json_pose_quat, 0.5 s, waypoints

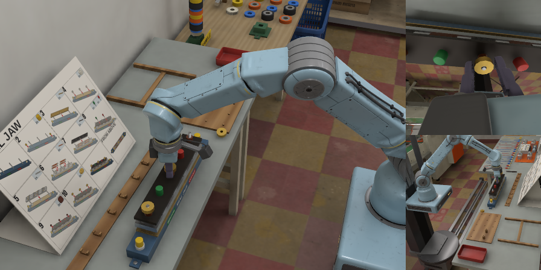R 612 180 109, 0 0 -100, 32 -95 0, 34. Base. Camera 238 988 1003, 25 -71 -66, -94 -33 0
{"arm": {"position": [0.612, 0.180, 0.109], "rotation": [0.000, -0.987, -0.161, 0.001], "gripper": 0.034}, "base": [0.000, 0.000, 0.000]}

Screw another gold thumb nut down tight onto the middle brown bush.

{"arm": {"position": [0.600, 0.166, 0.110], "rotation": [0.000, -0.754, -0.656, 0.001]}}
